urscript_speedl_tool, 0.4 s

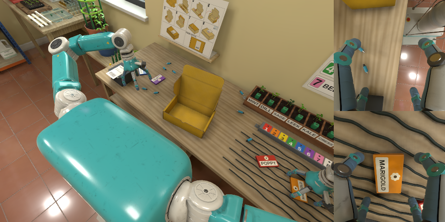R 569 698 155, 0 100 0, -44 0 90, 110, tips 0 -61 123, 60 0 123, 0 62 123, -62 0 124. L -137 567 633, 21 96 -16, 14 -19 -97, 122, tips 0 68 123, 67 0 123, 0 -67 123, -67 0 123. Base. Camera 733, 2 79 61, 100 -3 0

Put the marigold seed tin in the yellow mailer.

speedl(in_tool([-0.001, -0.001, 0.049, 0.00, 0.00, 0.00]), a=5) # right
rq_move(53) # right
set_thumb([0.000, 0.011, 0.000]) # right
set_index([-0.014, 0.000, 0.000]) # right
set_middle([0.000, -0.011, 0.000]) # right
set_ring([0.006, 0.000, 0.000]) # right
speedl(in_tool([0.000, 0.000, 0.000, 0.00, 0.00, 0.00]), a=5) # left
rq_move(8) # left
set_thumb([0.000, 0.000, 0.000]) # left
set_index([0.000, 0.000, 0.000]) # left
set_middle([0.000, 0.000, 0.000]) # left
set_ring([0.000, 0.000, 0.000]) # left
set_base([0.000, 0.000, 0.000])
